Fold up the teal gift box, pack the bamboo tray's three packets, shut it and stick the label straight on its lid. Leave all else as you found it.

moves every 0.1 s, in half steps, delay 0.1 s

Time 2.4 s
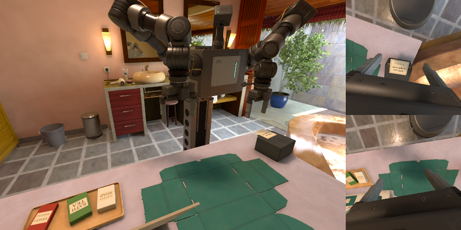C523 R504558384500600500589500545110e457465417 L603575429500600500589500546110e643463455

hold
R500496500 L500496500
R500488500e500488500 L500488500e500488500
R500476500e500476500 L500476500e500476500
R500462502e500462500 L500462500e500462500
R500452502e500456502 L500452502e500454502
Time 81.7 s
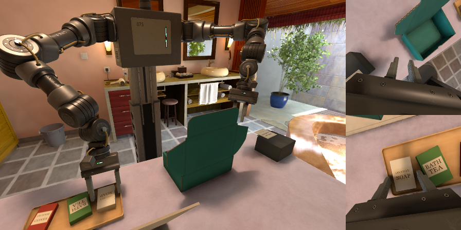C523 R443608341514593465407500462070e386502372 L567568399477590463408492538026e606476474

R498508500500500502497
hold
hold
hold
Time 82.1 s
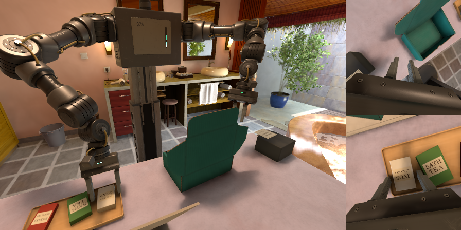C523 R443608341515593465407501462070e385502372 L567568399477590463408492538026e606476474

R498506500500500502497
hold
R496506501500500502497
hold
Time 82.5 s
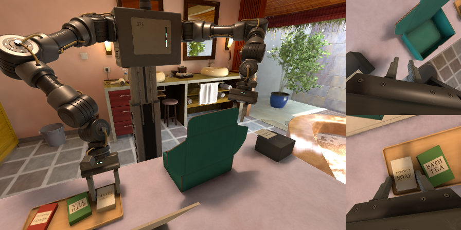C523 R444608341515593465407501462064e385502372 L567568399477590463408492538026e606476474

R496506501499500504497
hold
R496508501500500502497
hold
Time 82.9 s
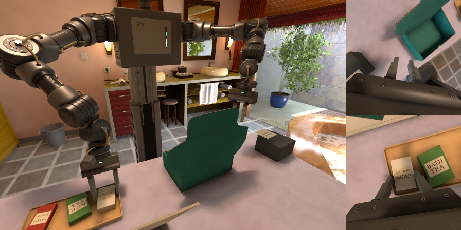C523 R444608341515592465407501462058e386502372 L567568399477590463408492538026e606476474

R496508499500500502497
hold
R496506499501500504497
hold
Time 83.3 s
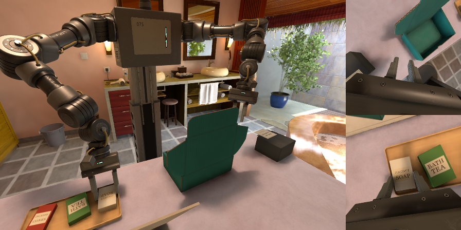C523 R444608341516592465407501462052e385502372 L567568399477590463408492538026e606476474

hold
R494508499498500502496
R494508499498500502509
hold
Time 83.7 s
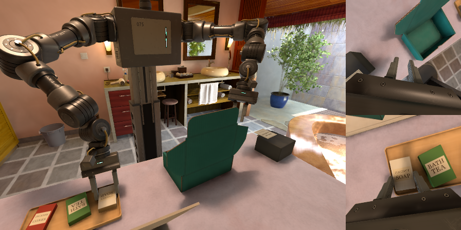C523 R444608341516592465408501462052e385502372 L567568399476590463408491538026e606476474

R494506499501500504500
hold
hold
L500500500
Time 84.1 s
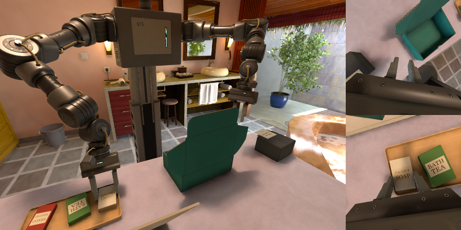C523 R444608341516592465408501462052e385502372 L567568399476590463408491538026e606476474

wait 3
R494488499
R496464501
R502428500
R508404503
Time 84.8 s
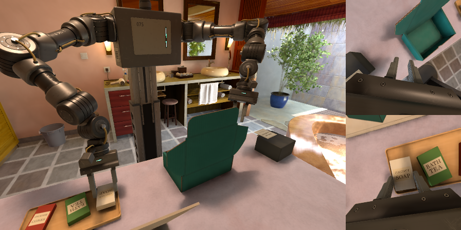C523 R443601341514593465408500462052e384498372 L567569399477590463408491538026e607476474

R530412514
R558436526500498500500e540466482
R586468538
R603488542
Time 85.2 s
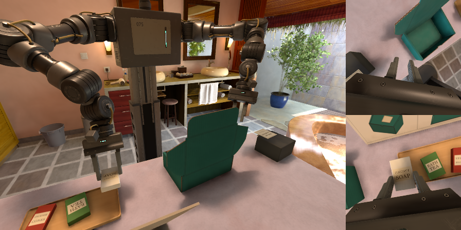C523 R450589344515592465408500461052e385492370 L567568399477590463408492538026e607476474

R612496546500498500500
R612498548500496500500
R610494549500496500500
R610496549
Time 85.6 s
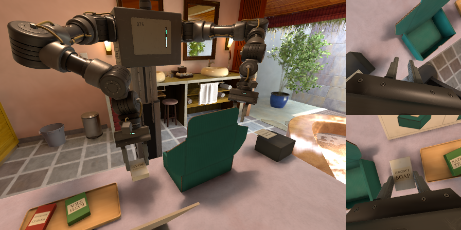C523 R474588354515593465409500459052e409494367 L567569399477590463408491538026e607476474

R612496548500498500500e617504511
R612496548500496500500
R610494547
R610496549500498500500
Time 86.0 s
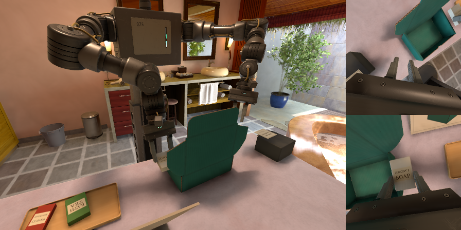C523 R496587363516593466409500458052e431495370 L567569399477590463408491538026e607476474

R610496549500498500500
R610496549500496500500
R612494546
R608496547
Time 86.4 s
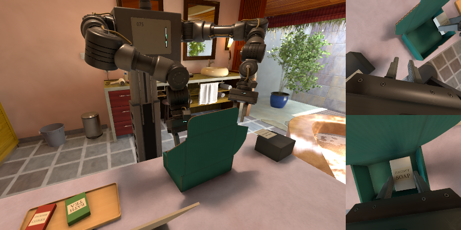C523 R514586371516593466410500456052e447497376 L567569399477590463408492538026e607476474

R597496542500498500500
R582496537
R562496525500498498500
R541498518
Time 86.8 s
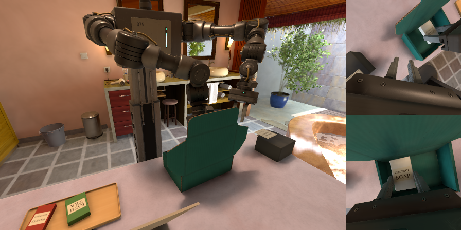C523 R533586378516593467411500455052e465497388 L567569399476590463408491538026e607476474

R520498509
hold
R502500500
R500500500
hold
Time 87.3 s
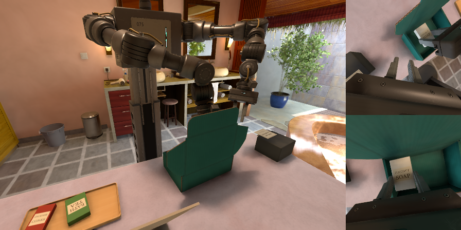C523 R537585380517593467411500455052e470498392 L567569399477590463408491538026e607476474

R500516498
R501550494
R503582492
R503600492
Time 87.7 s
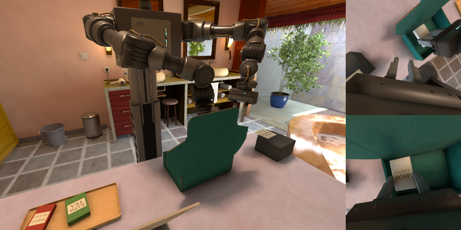C523 R537591380517593467411500455052e471503394 L567569399477590463408492538026e607476474

R503592492
R503570495
R501540496498498500510
R500518500498498500508
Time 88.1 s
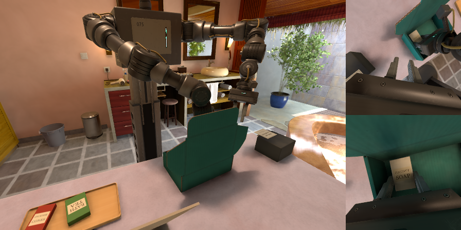C523 R538607378517593467411500455052e473511402 L567569399477590463408491538026e607476474

hold
hold
R500500498
hold
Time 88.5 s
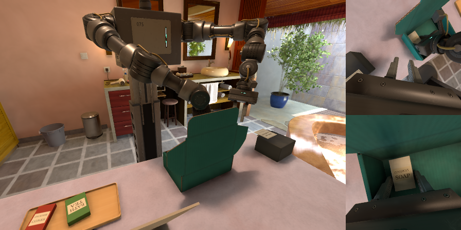C523 R538609378517593466411500454060e473512402 L567569399477590463408491538026e607476474

hold
hold
hold
hold
